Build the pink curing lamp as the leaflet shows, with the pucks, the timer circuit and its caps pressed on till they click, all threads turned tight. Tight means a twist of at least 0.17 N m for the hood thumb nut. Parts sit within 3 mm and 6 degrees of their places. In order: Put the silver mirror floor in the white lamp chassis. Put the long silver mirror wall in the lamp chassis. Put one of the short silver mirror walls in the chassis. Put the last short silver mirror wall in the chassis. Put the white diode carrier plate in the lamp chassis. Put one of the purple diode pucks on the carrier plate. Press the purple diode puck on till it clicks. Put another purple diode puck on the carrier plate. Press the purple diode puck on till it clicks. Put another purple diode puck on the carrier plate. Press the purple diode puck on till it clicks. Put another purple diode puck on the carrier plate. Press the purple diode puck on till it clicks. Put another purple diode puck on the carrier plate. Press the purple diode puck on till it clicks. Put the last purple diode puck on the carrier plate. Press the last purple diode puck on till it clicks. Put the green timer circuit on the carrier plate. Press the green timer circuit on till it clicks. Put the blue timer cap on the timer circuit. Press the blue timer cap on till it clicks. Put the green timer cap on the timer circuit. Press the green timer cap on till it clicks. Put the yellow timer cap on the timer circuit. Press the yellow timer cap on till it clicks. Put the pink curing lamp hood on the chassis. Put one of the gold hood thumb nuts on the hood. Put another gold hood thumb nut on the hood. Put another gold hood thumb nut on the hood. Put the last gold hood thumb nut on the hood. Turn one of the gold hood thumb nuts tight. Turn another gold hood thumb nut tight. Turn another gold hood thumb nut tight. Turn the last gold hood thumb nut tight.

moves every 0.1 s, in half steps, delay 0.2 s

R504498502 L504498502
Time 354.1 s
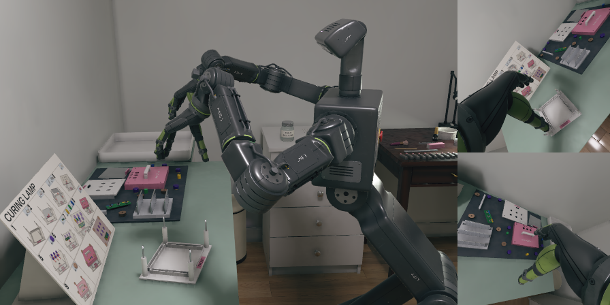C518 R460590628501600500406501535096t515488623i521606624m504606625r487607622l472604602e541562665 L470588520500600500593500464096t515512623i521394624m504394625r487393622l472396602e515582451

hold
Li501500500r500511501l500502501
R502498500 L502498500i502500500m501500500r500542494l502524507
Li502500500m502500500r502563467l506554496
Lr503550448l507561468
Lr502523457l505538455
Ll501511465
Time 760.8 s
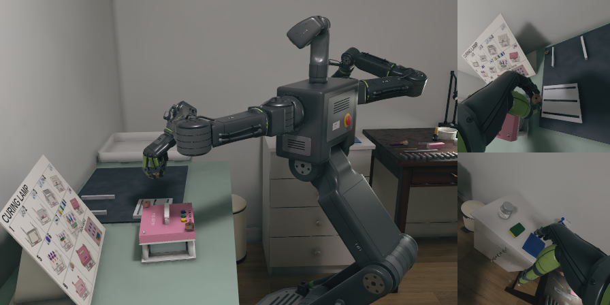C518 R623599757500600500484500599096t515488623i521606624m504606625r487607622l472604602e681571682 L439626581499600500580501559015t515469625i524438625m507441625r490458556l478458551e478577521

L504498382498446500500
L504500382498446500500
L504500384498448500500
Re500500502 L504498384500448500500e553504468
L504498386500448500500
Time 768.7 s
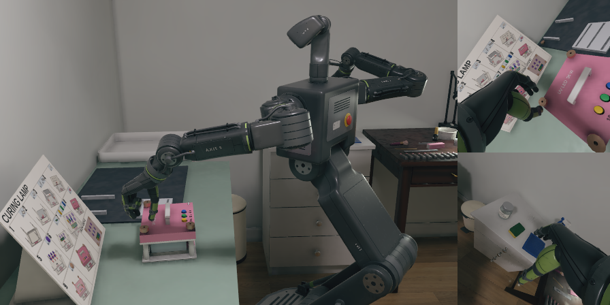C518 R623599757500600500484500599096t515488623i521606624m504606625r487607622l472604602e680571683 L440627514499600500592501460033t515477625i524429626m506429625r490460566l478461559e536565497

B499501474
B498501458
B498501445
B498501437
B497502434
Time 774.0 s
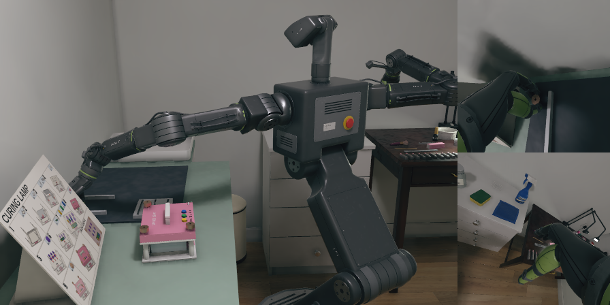C518 R671599729500600500519500598096t515488623i521606624m504606625r487607622l472604602e699571639 L370657574501600501584499554019t515471625i524438626m506437626r490460566l478461559e455580555

Lt502483495i498508497m500506497
Lt501487497i499506498m500505498r500500497
L500492502t501488497i499507498r500500497l501499498
L500484502l501499498
L500466502r500500497l500500498
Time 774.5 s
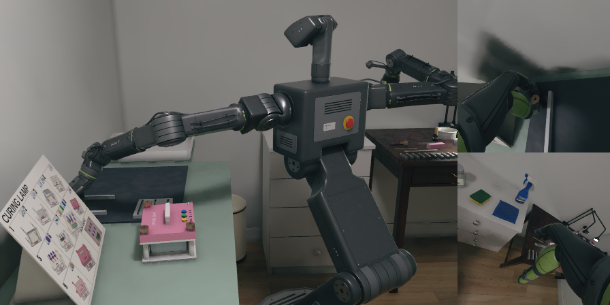C518 R671599729500600500519500598096t515488623i521606624m504606625r487607622l472604602e699571639 L370657574501600501584499554016t515469624i524438626m506437625r490460562l479460556e455580555

L500448502l500500498
L500424502r500499497l500500498
L504408504500502500500
L511398507500508500500r500499498l500499498
L521400514500518500500
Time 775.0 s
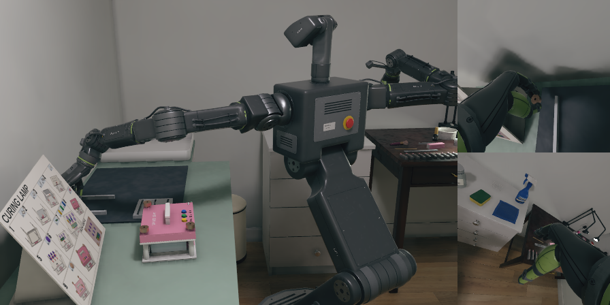C518 R671599729500600500519500598096t515488623i521606624m504606625r487607622l472604602e699571639 L370641575500600501584499554016t515469624i524438626m506437625r490459558l479460553e457574551

L538434523500534500500t501487496m500506497r500499499
L555474535500548500500t502486496i499508498m500507497r500499499l500499499e540452455
L569496540500556500500t502484495i498509497m500508497e544456456
L572500544500562498500t502483495m500508497r499499499
L574502545500564498500i498509497
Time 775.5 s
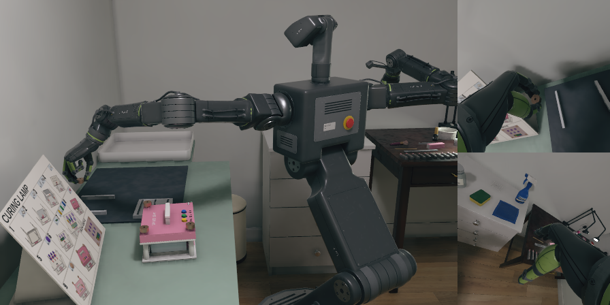C518 R671599729500600500519500598096t515488623i521606624m504606625r487607622l472604602e699571639 L382626581500600501598500521016t515469624i524439626m506437625r490458556l478458551e467561540

L574500545500564500500
L572500544500564500500
L572500546500564498500
L570500544500562498500
L569500542500560500500
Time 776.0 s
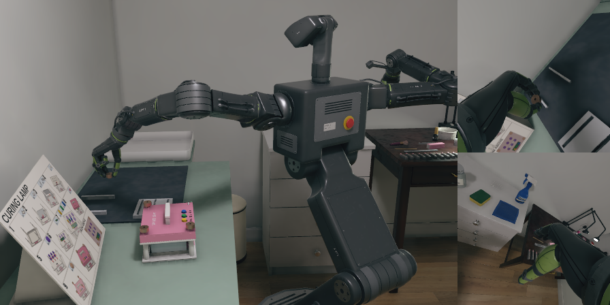C518 R671599729500600500519500598096t515488623i521606624m504606625r487607622l472604602e699571639 L403626593500600500592500461016t515469624i524439626m506437625r490458556l478458551e477554532

L561500539500556500500
L553500535500548498500
L544498528502540498500
L536500523500534498500
L527500518500524500500
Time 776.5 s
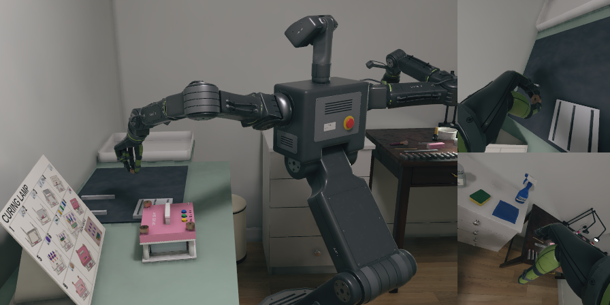C518 R671599729500600500519500598096t515488623i521606624m504606625r487607622l472604602e699571639 L420626602500600501563500423016t515469624i524439626m506437625r490458556l478458551e482555528

L519500514500516500500
L509500507500510498500
hold
hold
hold
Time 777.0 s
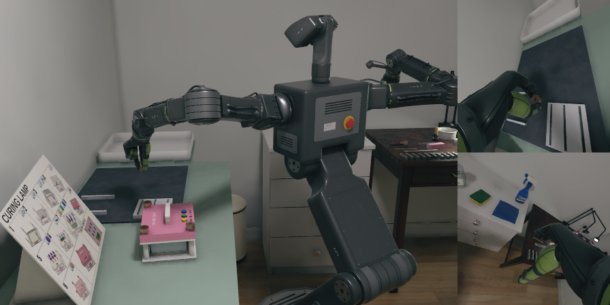C518 R671599729500600500519500598096t515488623i521606624m504606625r487607622l472604602e699571639 L424626605501600501552500414016t515469624i524439626m506437625r490458556l478458551e482558527

L500498504
hold
hold
hold
B499498504
B495491517
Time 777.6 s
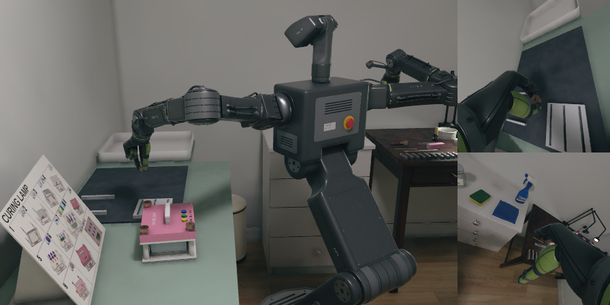C518 R671599729500600500519500598096t515488623i521606624m504606625r487607622l472604602e699571639 L424626605501600501552500414016t515469624i524439626m506437625r490458556l478458551e482558528

B490481534
L508494501500500502500 B486472549
B483466559
L506494503 B482464564
B482464564
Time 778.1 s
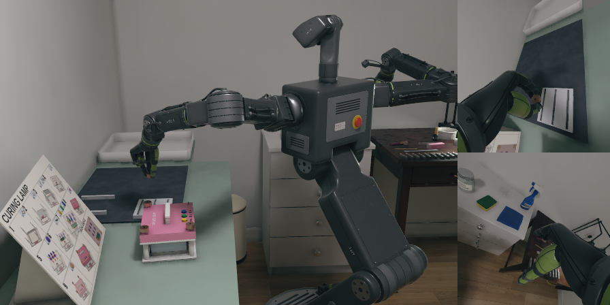C518 R666599742500600500505500600096t515488623i521606624m504606625r487607622l472604602e706571657 L439626584500600501563500422016t515469624i524439626m506437625r490458556l478458551e508557516

B484467558
B487474548
B491483533
B496492515
hold
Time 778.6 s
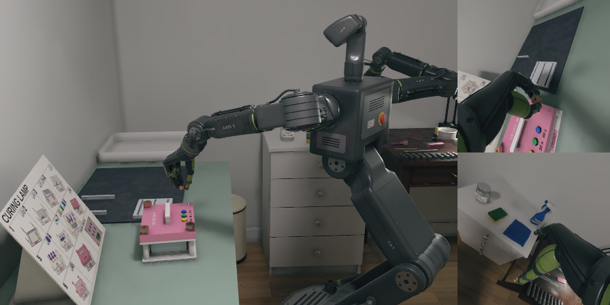C518 R657599760499600500485500599096t515488623i521606624m504606625r487607622l472604602e712571684 L466625560500600501577501437016t515469624i524439626m506437625r490458556l478458551e545558506

hold
hold
hold
hold
hold
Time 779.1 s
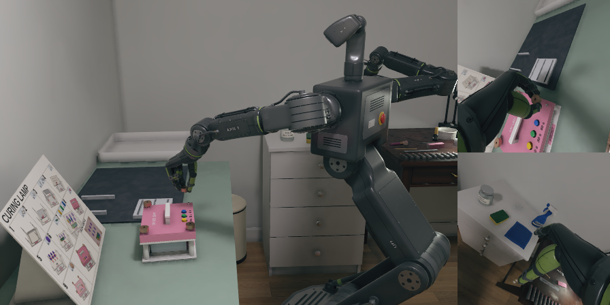C518 R655599759500600500485500599096t515488623i521606624m504606625r487607622l472604602e712571684 L465626559500600501578500437016t515469624i524439626m506437625r490458556l478458551e546558506

hold
hold
L500514498
L504524496500498500500
L504516498
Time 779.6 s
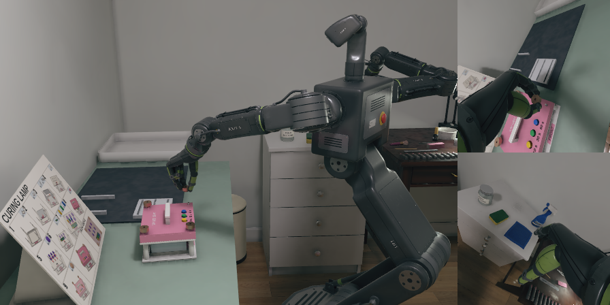C518 R656599760500600500485500599096t515488623i521606624m504606625r487607622l472604602e712571685 L466627559500600501578500437016t515469624i524439626m506437625r490458556l478458551e546558506

L502506500
hold
hold
hold
L500508500
L502516500
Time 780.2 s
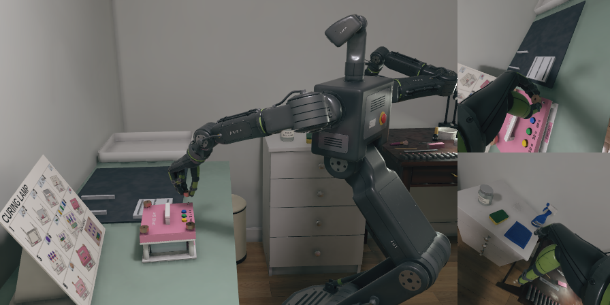C518 R656599760500600500485500599096t515488623i521606624m504606625r487607622l472604602e712571684 L466630558500600501578500438016t515469624i524439626m506437625r490458556l478458551e546557506

L502518500
L500514502
L500508502
hold
hold
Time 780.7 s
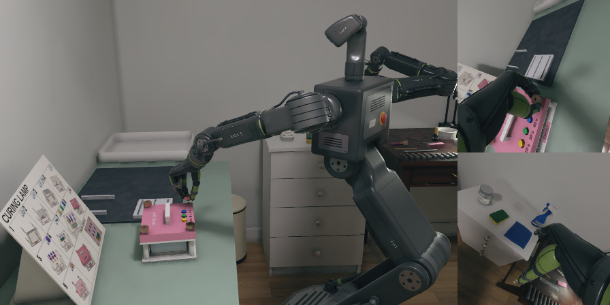C518 R656599760500600500485500599096t515488623i521606624m504606625r487607622l472604602e712571684 L467633558500600501578501438016t515469624i524439626m506437625r490458556l478458551e545558506

L498500502
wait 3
L498500500
L498502500
L500508502
L500514502
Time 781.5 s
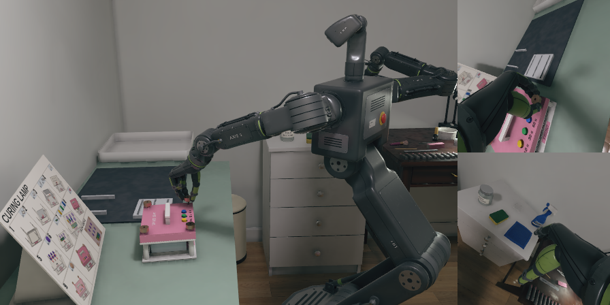C518 R656599760500600500485500599096t515488623i521606624m504606625r487607622l472604602e712571685 L467634558500600501578500438016t515469624i524439626m506437625r490458556l478458551e545558506

hold
hold
L498500500
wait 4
L498502498
hold
hold
